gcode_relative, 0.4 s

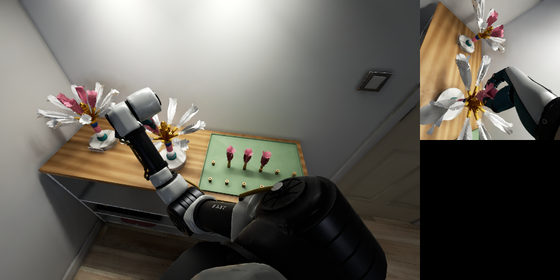R 574 -267 1105, 12 -36 -93, 99 10 9, 18, tips 14 30 124, 24 63 125, 7 63 125, -10 43 56, -22 42 51. Base. Head -46 46. Camera 49 -61 1552, 48 -50 -72, -72 -70 0

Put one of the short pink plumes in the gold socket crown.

G91 G1 X-0.3 Y0.5 Z-0.2 A0.0 B0.0 C0.0 S24.9
M100 (thumb) -2.4 -18.6 4.2
M100 (index) 1.1 12.8 2.8
M100 (middle) 0.1 7.8 1.6
